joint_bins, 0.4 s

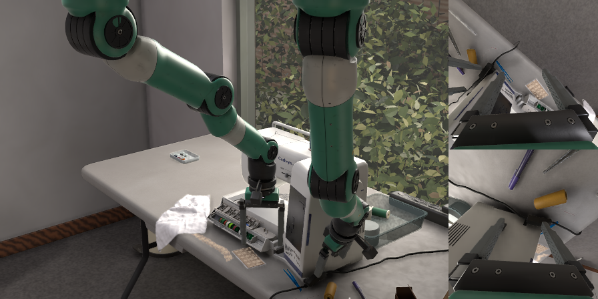R joints 17 6 54 28 -37 -84, 360 -234 805, 49 16 -86, -68 69 -26, 80. L joints -38 50 2 0 -52 38, 331 -60 877, 0 0 -100, 0 100 0, 80. Torso joints 543. Base. Camera -1072 -168 1625, 93 13 -34, 13 -99 -2

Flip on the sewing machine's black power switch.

122 131 128 123 128 138 254 128 128 128 128 128 128 255 128 128 128 128
